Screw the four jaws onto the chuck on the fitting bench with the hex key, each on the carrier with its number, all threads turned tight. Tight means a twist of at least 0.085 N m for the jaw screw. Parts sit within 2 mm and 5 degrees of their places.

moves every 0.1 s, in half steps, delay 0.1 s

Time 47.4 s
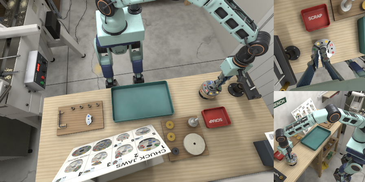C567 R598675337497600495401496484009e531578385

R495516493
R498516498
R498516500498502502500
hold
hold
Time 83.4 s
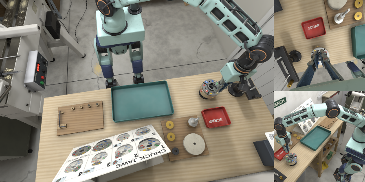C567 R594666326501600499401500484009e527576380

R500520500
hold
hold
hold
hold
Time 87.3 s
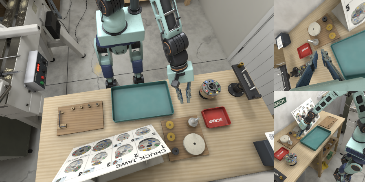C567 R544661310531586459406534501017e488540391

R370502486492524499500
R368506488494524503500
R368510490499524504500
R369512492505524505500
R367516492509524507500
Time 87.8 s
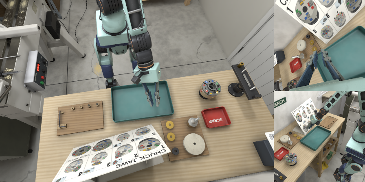C567 R506662307519583447408535520017e472535394

R367518494514522508500
R368522498518522509500
R367522502522522508500
R369524506525522506500
R368524508527520505500
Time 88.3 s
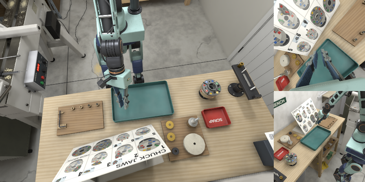C567 R474666306506590456412525541017e465536391

R370526510531518503500
R371526516535516502500
R377528517535514500500
R389530517531512501500
R411534515526510500500
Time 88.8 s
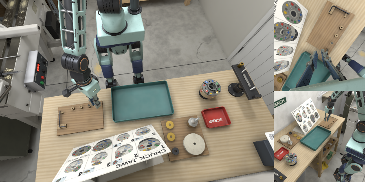C567 R439673310500599484420509560017e456541379

R437540511520508501500
R466540506510504500500
R488536502
R498524500500500502500
hold
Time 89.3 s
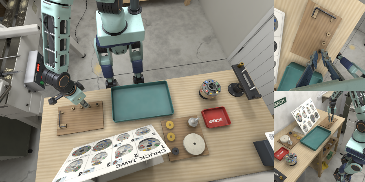C567 R424683312501600500424501565017e449550367

hold
R500500500
hold
R505506503
R512514510
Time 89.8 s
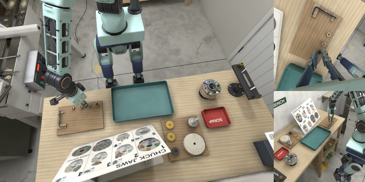C567 R424685312500600500424500565017e450551366

R515520514
R512522510
R507520507
R503518504
R500512502
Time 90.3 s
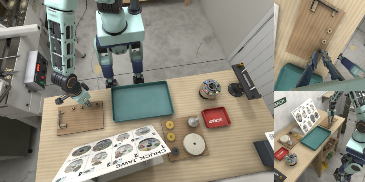C567 R427690315500600500424500565017e450552364

R500506500
R500504500500500500483
hold
hold
hold
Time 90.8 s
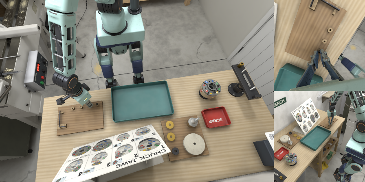C567 R427691315500600500424500565009e450552364

hold
hold
hold
hold
R500482500
R506458501498498500500
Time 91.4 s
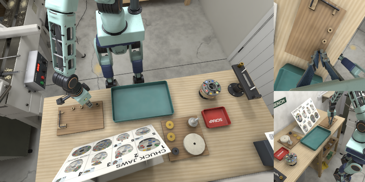C567 R427690315500600500424500565008e450552365

R534444498488496500500
R568444496478494502500
R599446497472490501500
R619450498467486499500
R626456501467484499500
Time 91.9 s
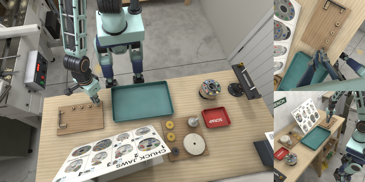C567 R447675314499598479419512557008e459539383

R630458502469482497500
R629462504471480495500
R629462508474480492500
R630464512478478492500
R634466514482476491500
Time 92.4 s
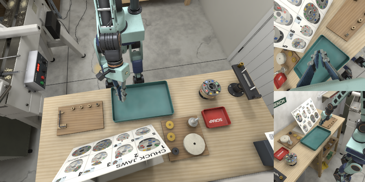C567 R478665316507590456412526539008e466534398

R635470518486476490500
R634474522490476490500
R636478524496474490500
R636482524501474494500
R636488525506474497500
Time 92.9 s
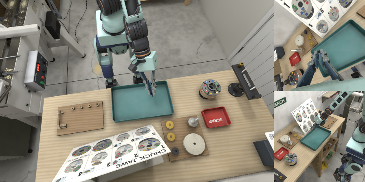C567 R517658321526584452408536513008e473533404

R637494529510476498500
R633498530514476502500
R631502530517476507500
R628506535518478513500
R626508539519480517500
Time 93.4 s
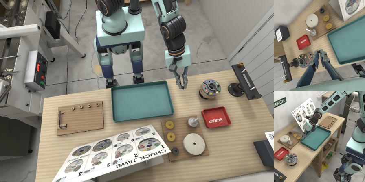C567 R550658329531590469405532499008e484536400

R625510542522482523500
R619514543523484527500
R609518544521486529500
R596522542519488529500
R572528532516492522500
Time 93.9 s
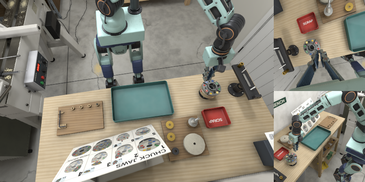C567 R585662342507600495401506487008e515556392

R548532522511494514500
R524532510505496507500
R509530503
R500518500
R498506500
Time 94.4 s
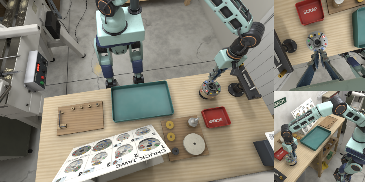C567 R592670345500600500401500484008e524566389

hold
hold
R500508500
R500516500
R502516500
R502512500
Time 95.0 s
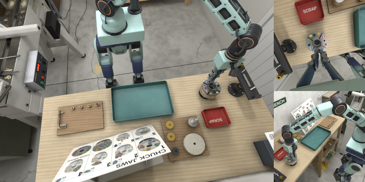C567 R592672345500600500401500484008e525567388

R500510500
R500510500
R500510500
R500510500
hold
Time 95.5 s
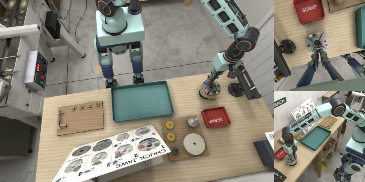C567 R592675345500600500401500484008e526568388

hold
hold
R500500500500500500510
R500500500500500500509
hold
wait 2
